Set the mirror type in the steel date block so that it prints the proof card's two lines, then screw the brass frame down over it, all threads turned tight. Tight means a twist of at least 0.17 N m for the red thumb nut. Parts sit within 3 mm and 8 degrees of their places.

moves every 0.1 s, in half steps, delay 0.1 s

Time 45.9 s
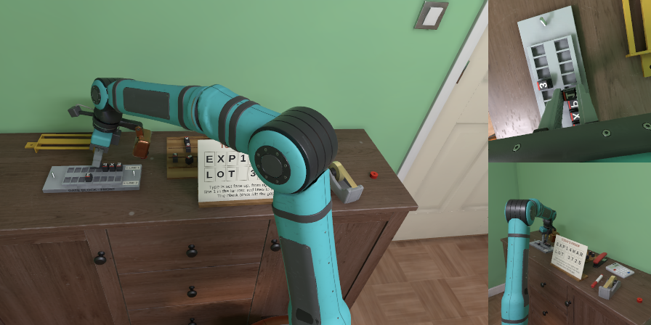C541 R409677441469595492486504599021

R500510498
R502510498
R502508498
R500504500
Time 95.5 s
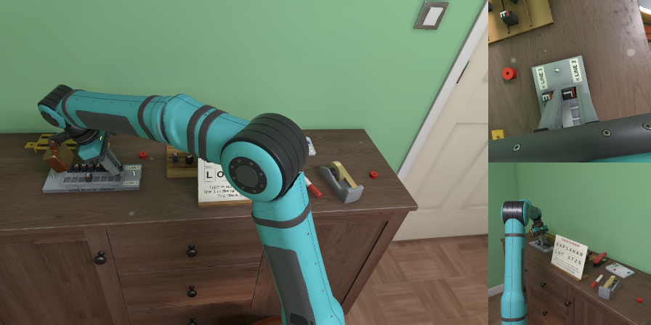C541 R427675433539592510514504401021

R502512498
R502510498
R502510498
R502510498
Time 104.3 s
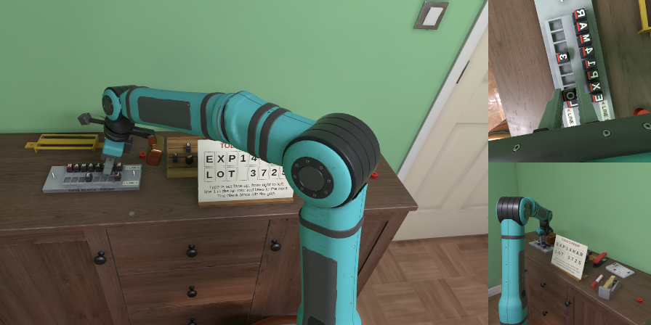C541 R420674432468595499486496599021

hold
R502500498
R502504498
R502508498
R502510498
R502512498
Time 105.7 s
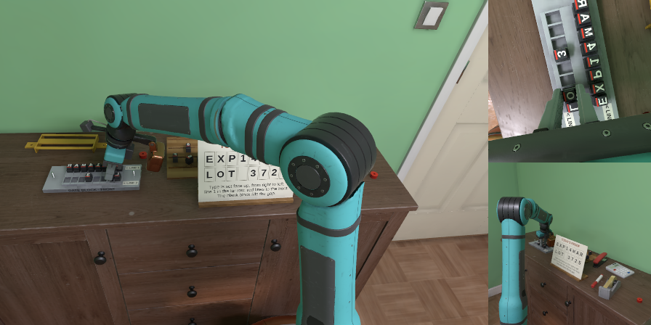C541 R420680432468595499486496599021

hold
R501500496497500504500
R500502498495498505500
R502506498493498507500
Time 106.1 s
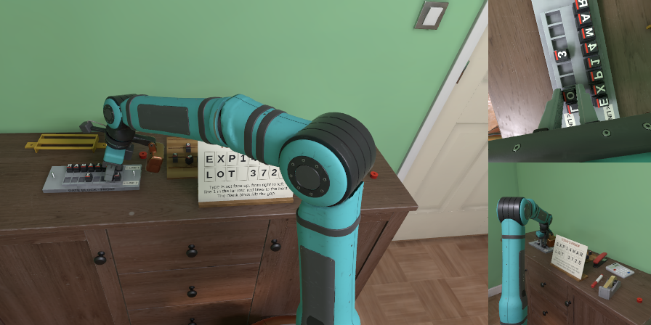C541 R420680432468595499487496599021

R502508500491500505500
hold
hold
R502498498
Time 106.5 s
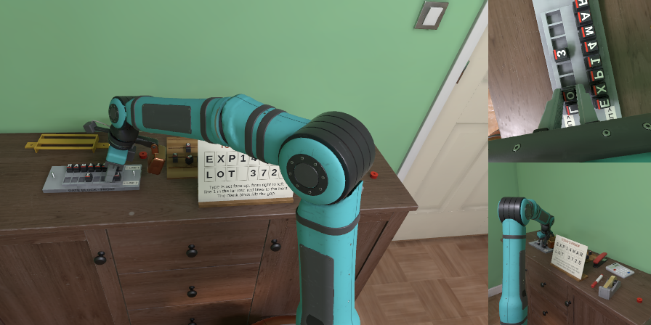C541 R420682432465594495486500599021

hold
hold
R502496498500500502510
hold
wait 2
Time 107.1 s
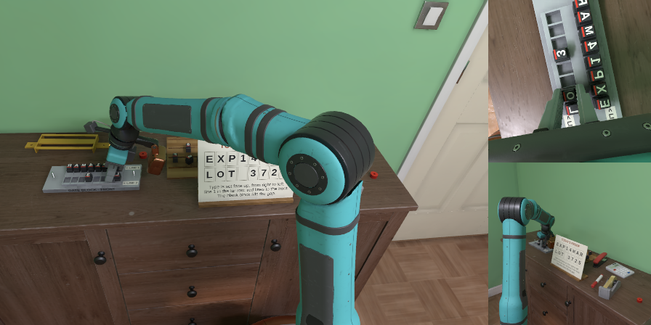C541 R420682432465593495486501599021

hold
hold
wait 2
R502488498
R502470498
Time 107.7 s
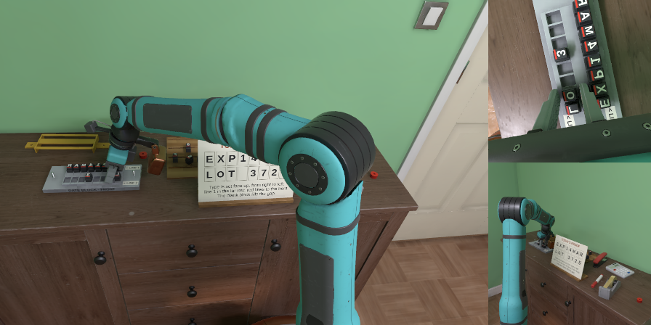C541 R420682432464593494486501599031

R510442503504494499500
R521410509506484497500
R543398522513466496500
R567408533519446495500
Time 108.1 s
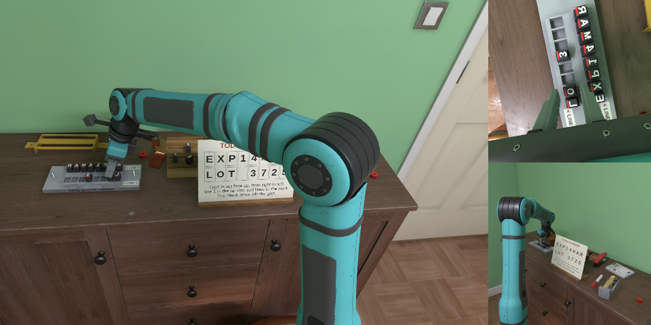C541 R421674433465594495483499599031

R586434545524432493500
R595456550528424492500
R599472552526422490500
R603484553525420489500
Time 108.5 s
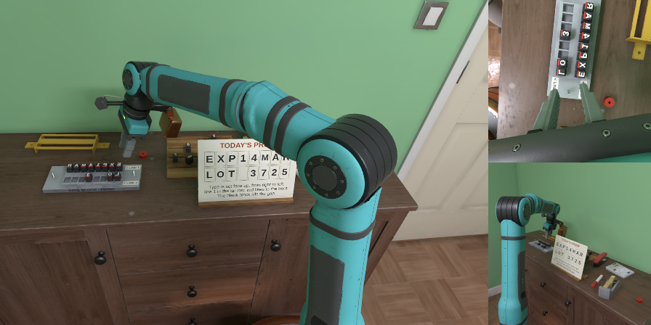C541 R434661440470595495449489586031

R603492553523420490500
R605498553521420490500
R605498553520420490500
R605498554519420489500
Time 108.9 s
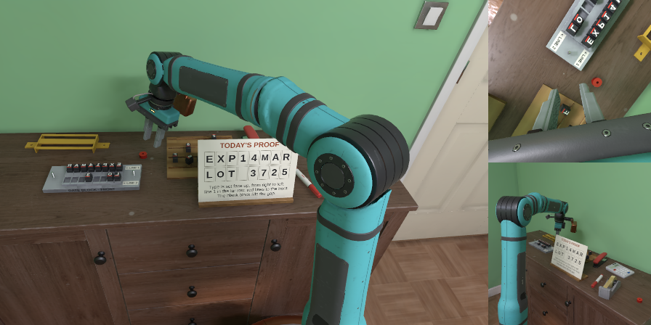C541 R449659448477597496419483556031

R605498554518420490500
R604498555516418489500
R604498554514418490500
R604498554512418488500
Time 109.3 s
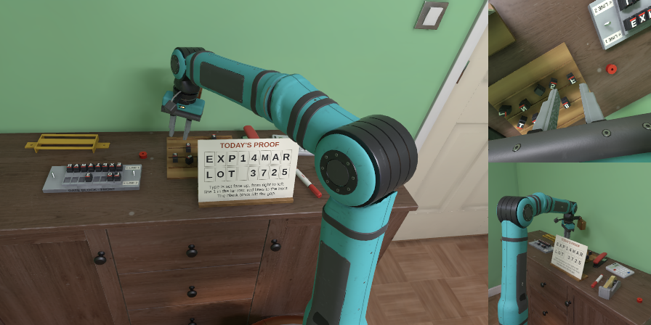C541 R469660459485599497401485504031

R604504554511418489500
R603510553509418488500
R600522552508420488500
R596538550506422487500
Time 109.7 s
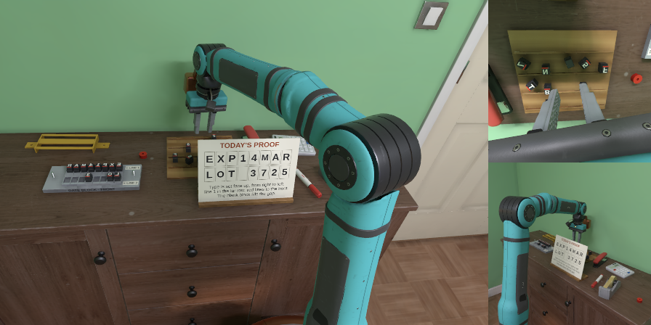C541 R486661468492600498411493456031

R582554542505434489500
R561568530502450491500
R538566519501470496500
R519556507
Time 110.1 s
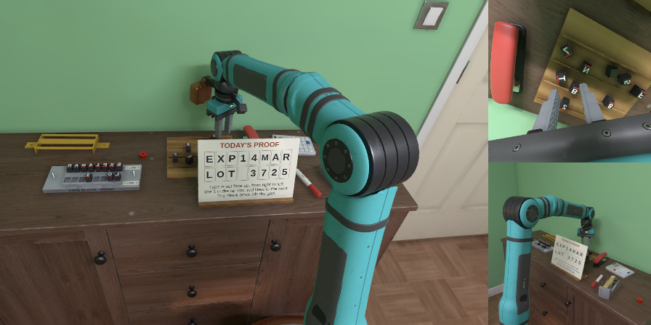C541 R501669476499600500435499424031

R510536503502494499500
hold
R502504499
hold
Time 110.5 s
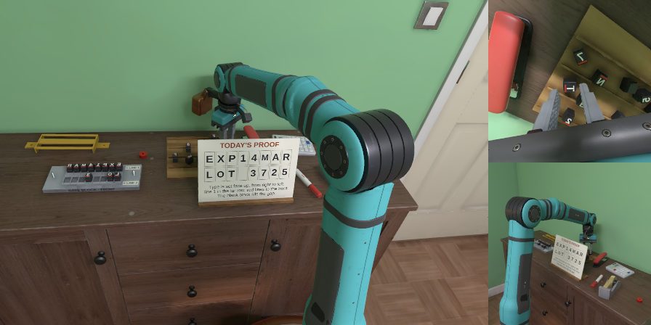C541 R503677477500600500441500419031

hold
R502506499
R502516499
R500524497
R500526497
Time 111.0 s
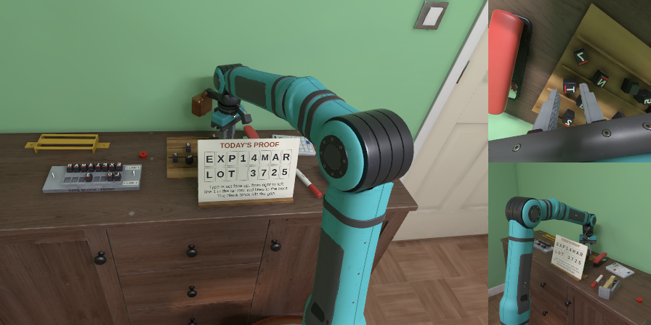C541 R503679478500600500441500419031

R500524497
R502518499
R502510499
R502504499
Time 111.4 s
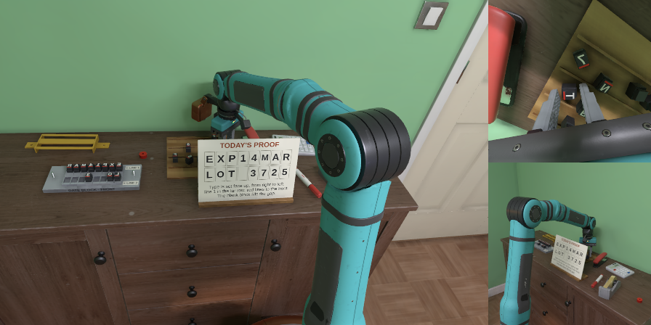C541 R503683477501600500441500419031

hold
R502500499500502500469
hold
hold
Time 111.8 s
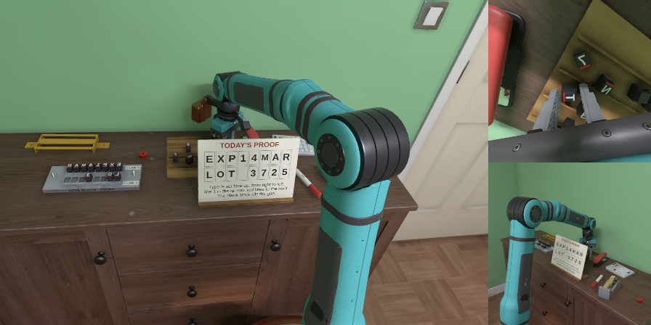C541 R503684477501600500441500419031

hold
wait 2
R502478499
R500456497
R492418493501506502500
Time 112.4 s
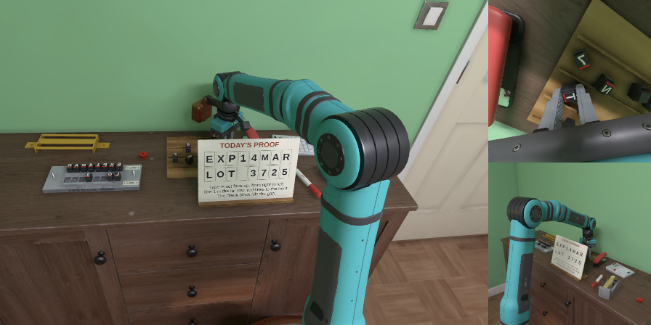C541 R503684477501600500440500420021

R480394487501516502500
R454392472500538500500
R429408459502560499500
R408436448501576499500
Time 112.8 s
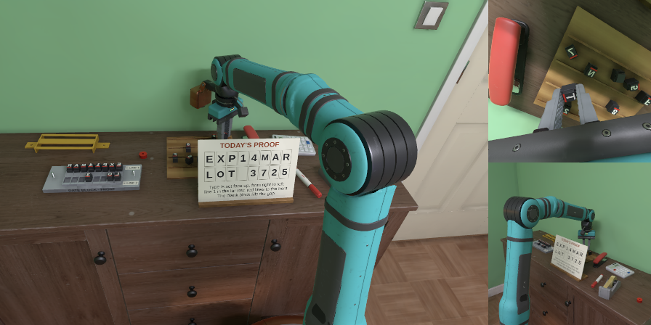C541 R500668476500600500433500426021

R399460445503582500500
R396478442502584501500
R396488443502584501500
R396494442502584501500
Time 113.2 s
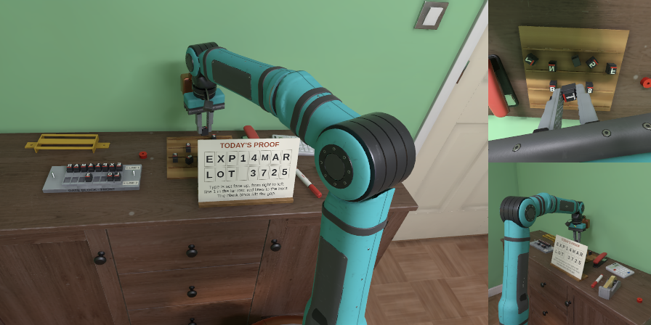C541 R483660467501600501407502463021

R395498440504584501500
R395498441504584500500
R396498442504584502500
R396496443502584502500
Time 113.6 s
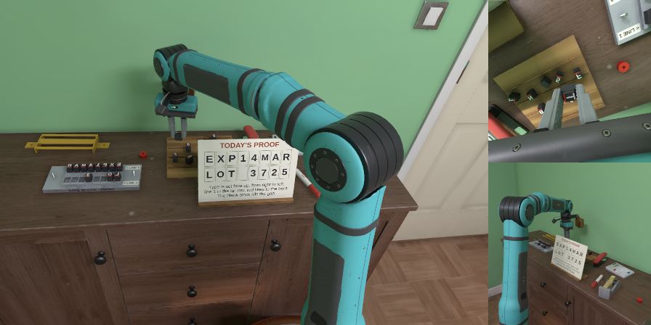C541 R467660459502600502400502507021

R396496442503584503500
R395498442503586503500
R395498441504586503500
R396500442504584502500
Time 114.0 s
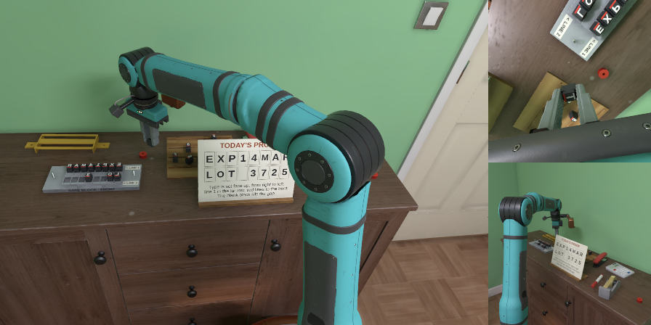C541 R447660448503600503419500559021

R397506441503584503500
R399520443505580504500
R404534446504576505500
R421552456503558504500
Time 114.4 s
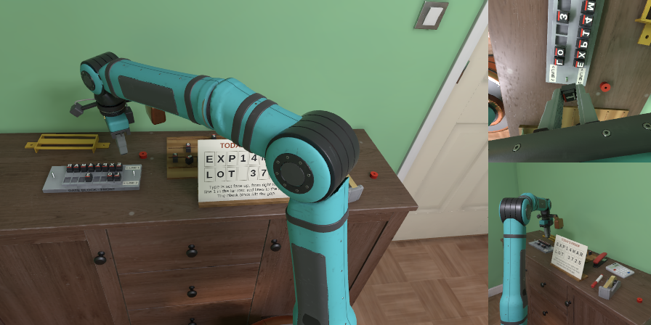C541 R428661438504600504458498591021

R443562468501540503500
R470560480500522502500
R488546490
R499526496
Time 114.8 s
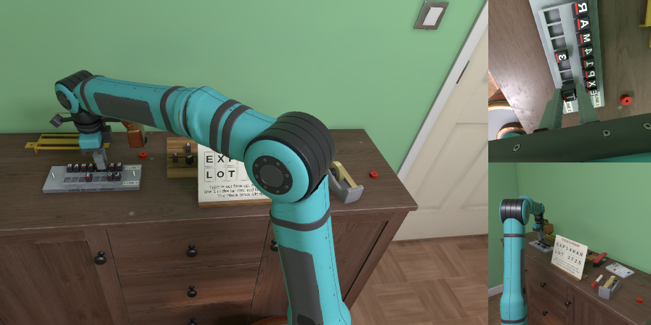C541 R417671432504600505485496599021

hold
hold
hold
hold
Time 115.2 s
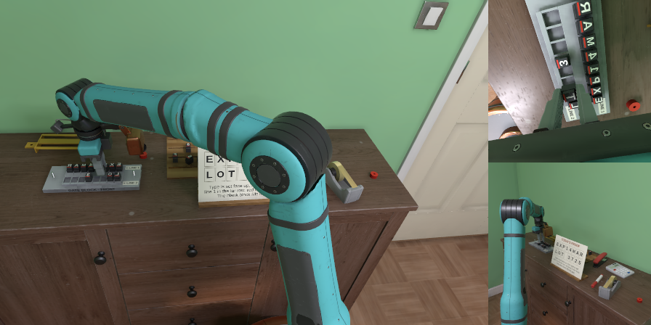C541 R416675432504600505486496599021

R502498500
R502504500
R502508498
R502512498
R502510498
R502510498
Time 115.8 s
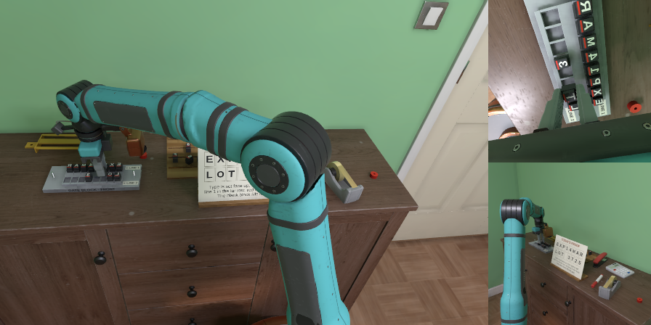C541 R416677432504600505486496599021

R500512498
R500512498
R500512498
R502508498
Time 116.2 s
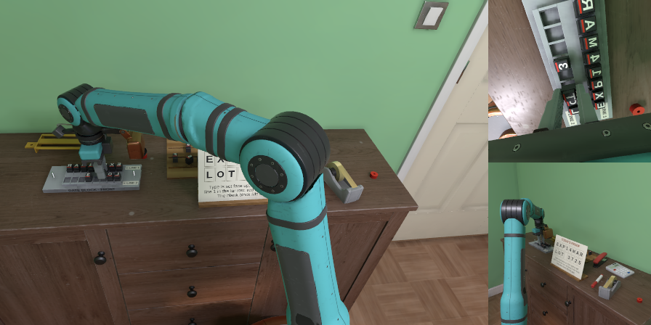C541 R416679432504600505486496599021

R502506498
R501502496
hold
R499498494
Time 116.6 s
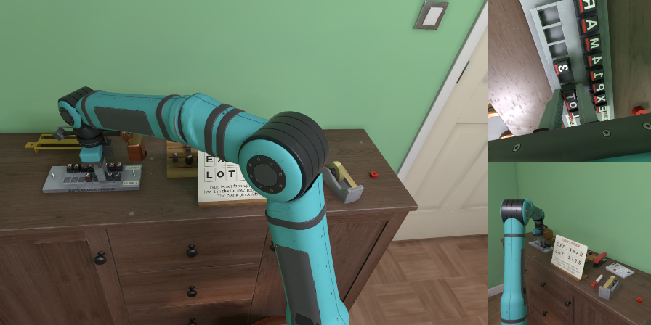C541 R416681432504600505486496599021

R501500496498500502500
R502502498495500503500
R502504498493500505500
R504506501493500505500
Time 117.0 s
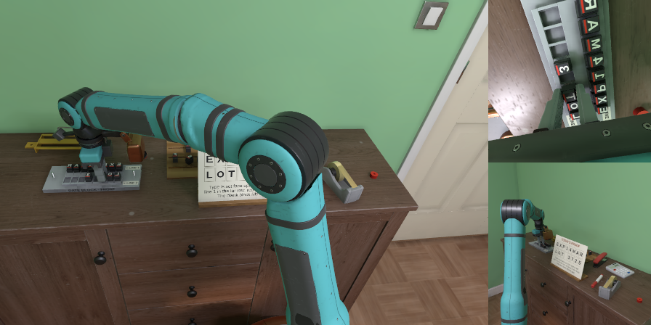C541 R416681431503600504486497599021

R502504500495500505500
hold
hold
R502496498500500500500
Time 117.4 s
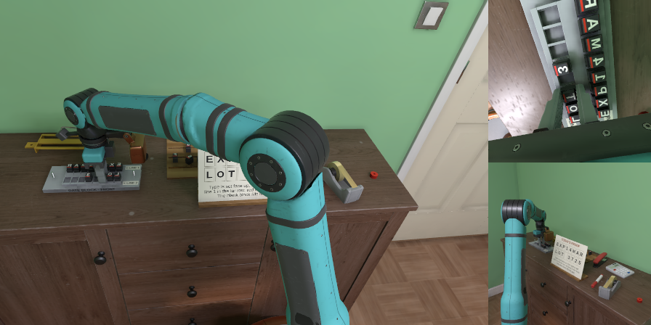C541 R416683432500600500486500599021

hold
R502496498500500500510
hold
R502494498
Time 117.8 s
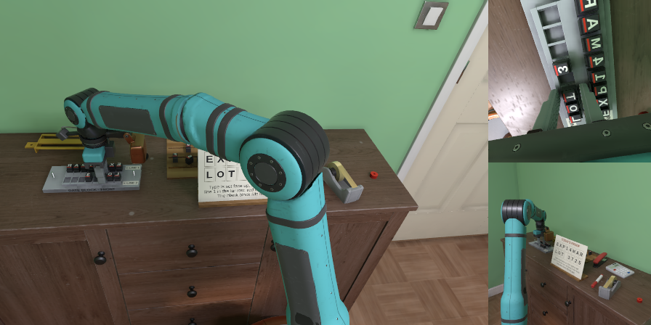C541 R416682432500600500486500599031

R502480498
R504458499
R516424504500496500500
R535398513500492500500
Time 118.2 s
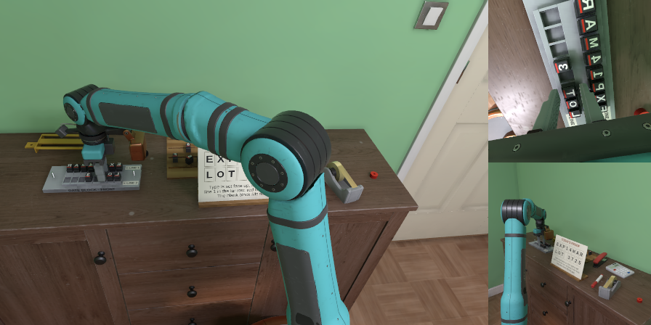C541 R416679432500600500486500599031

R569396528500484500500
R603410543500478500500
R630440554500474500500
R644464560500474500500
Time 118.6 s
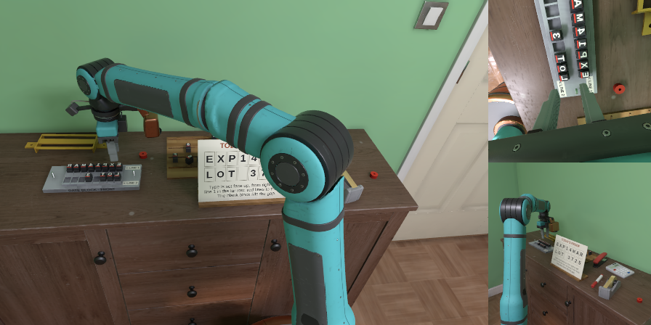C541 R426664436500600500479500598031

R649484562500474500500
R650492565501472498500
R650500563501472498500
R649508563501472498500
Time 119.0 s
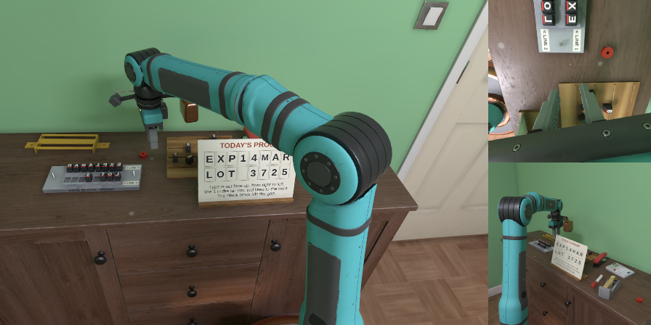C541 R453660448500600499461500592031

R642526559502474501500
R631546556503476499500
R602566542501480498500
R570574528501486498500
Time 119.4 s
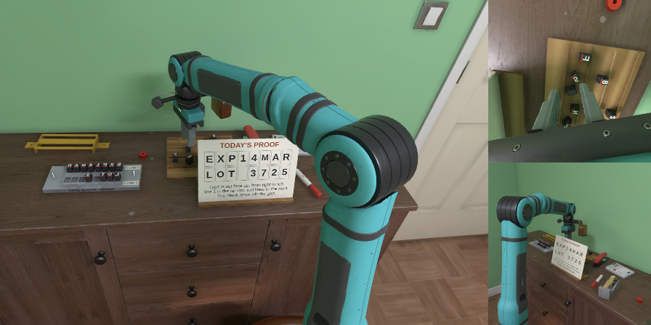C541 R477665458499600500447500585031

R536570514501492498500
R518554505
R507530500
R503512499
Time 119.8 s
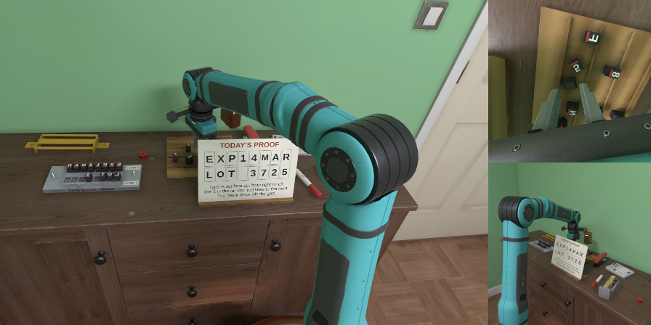C541 R483676461500600500443500582031

hold
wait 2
R501506498500504500500
R503516499500508500500
R503526499500510500500
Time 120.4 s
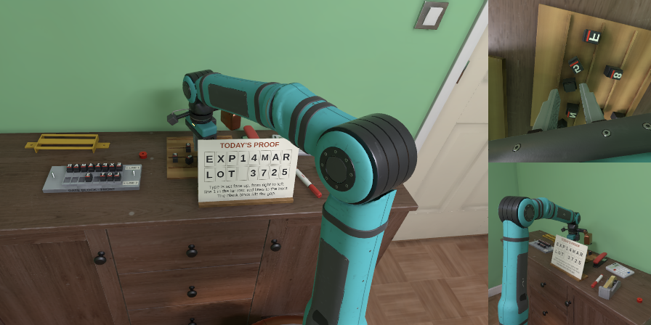C541 R483677461500600500444500583031

R503528499
R501524498
R501518498
R501510498
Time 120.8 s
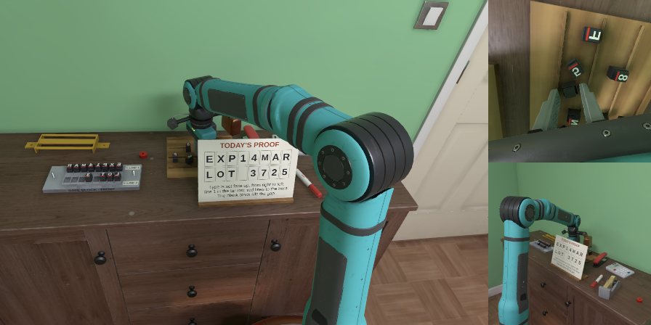C541 R484682461501600500447500585031

hold
hold
R501498498500500500469
hold
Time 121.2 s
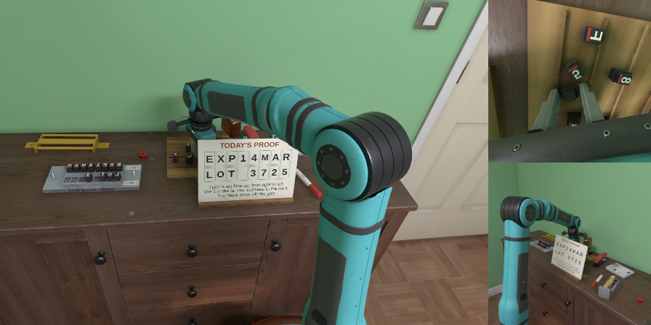C541 R483684461501600500447500585031

hold
R503498499
hold
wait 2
R501480498
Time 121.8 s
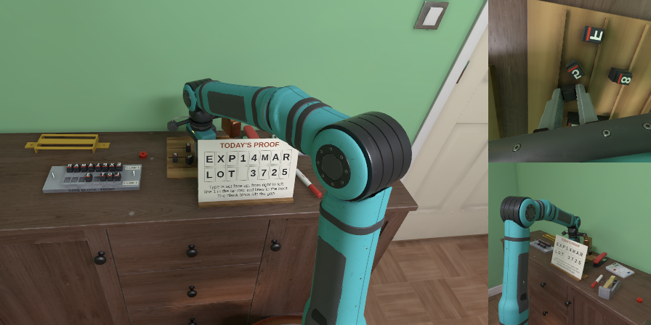C541 R484684461501600500447500585021

R499460497
R494424494502502501500
R483400489502504501500
R453392478502510501500
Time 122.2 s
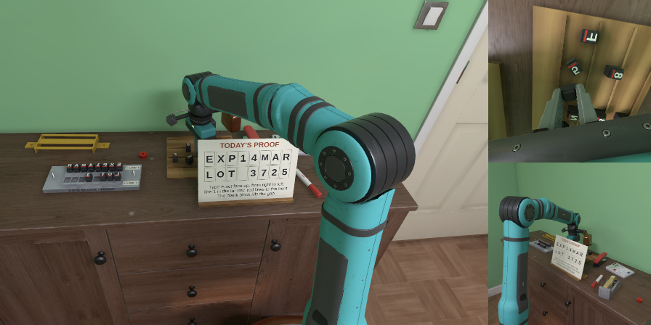C541 R483677461500600500448500585021

R418402465501514498500
R389430451501518498500
R372456445503520499500
R366478442502522501500
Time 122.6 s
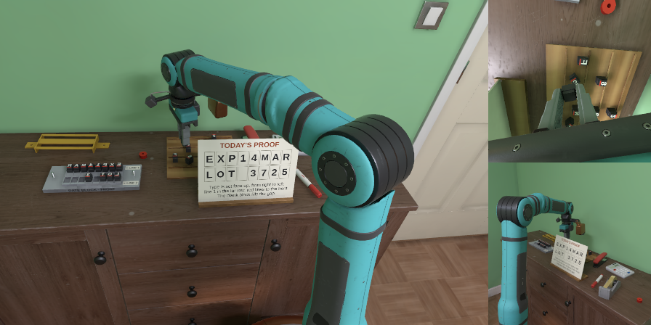C541 R469661455502600501455500589021

R363490439502522501500
R362496437502522501500
R361498438503522499500
R361502439503524499500
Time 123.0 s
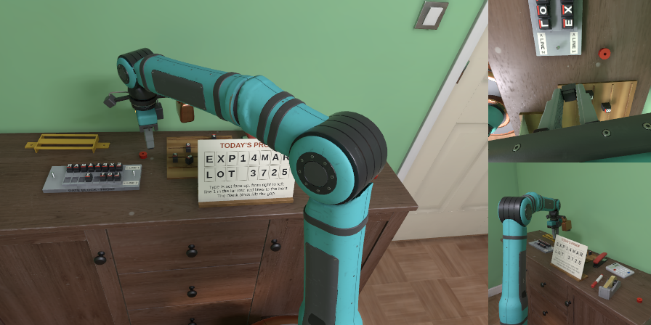C541 R448660447502600503466498594021

R362508440502522501500
R371524442502522501500
R385538449502518500500
R412556461502514500500
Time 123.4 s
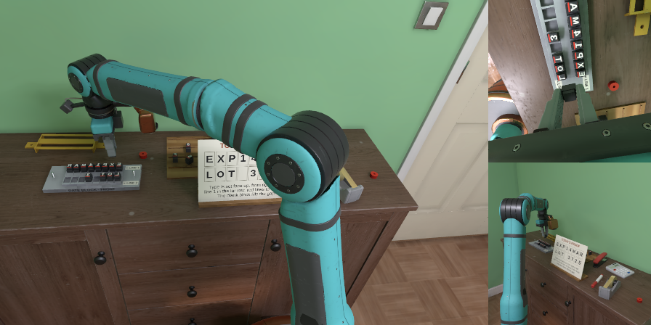C541 R422662435504600504481497598021

R442564473502508502500
R472558485
R489542492500502502500
R497522495
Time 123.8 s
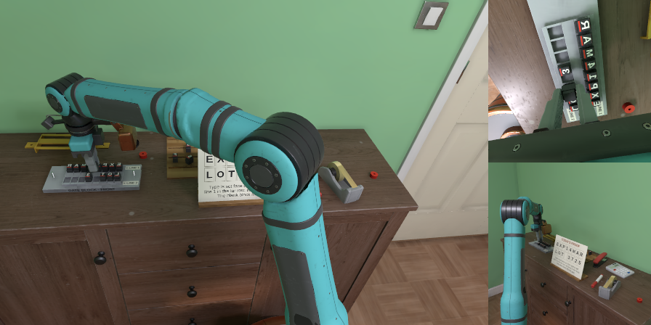C541 R412673431504600505486496599021

hold
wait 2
R502498500
R502502500
R502506498
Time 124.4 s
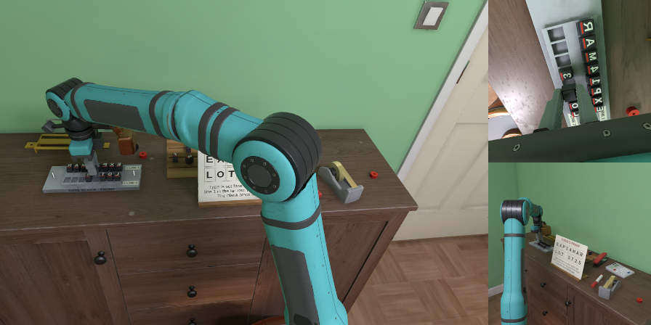C541 R411675431504600505486496599021

R502510498
R502512498
R502512498
R502510498
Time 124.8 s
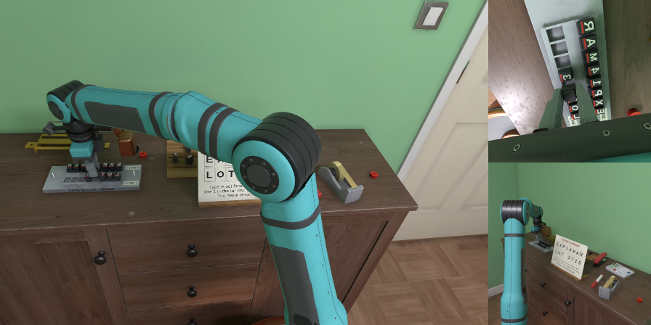C541 R411677431504600505486496599021

R502510498
R502510498
R502510498
R500508498
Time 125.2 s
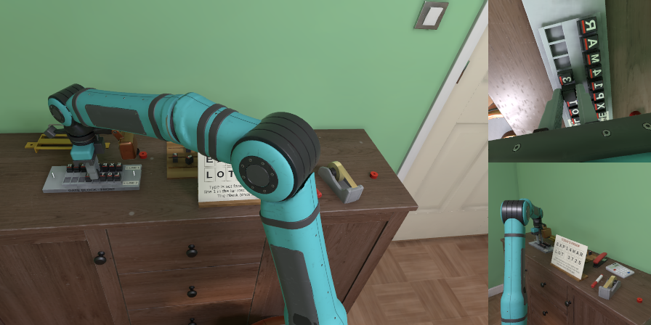C541 R411679431504600505486496599021

R501504496
R499502496
hold
R501500496
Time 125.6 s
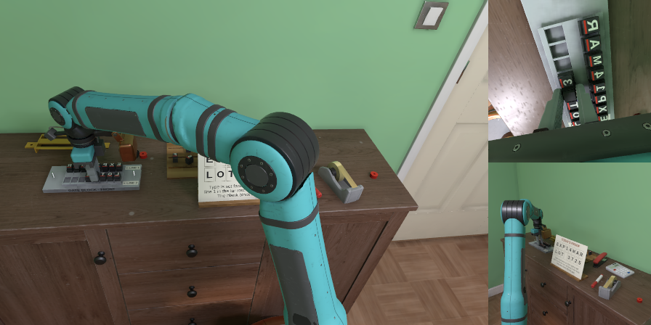C541 R411681431504600505486496599021

R500500498497500504500
R502502498495500505500
R502506498491500507500
R504506501
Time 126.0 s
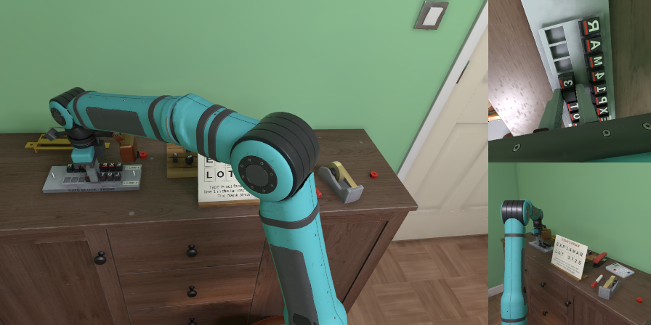C541 R411681431502600503486497599021

hold
hold
hold
R502496498500500502510
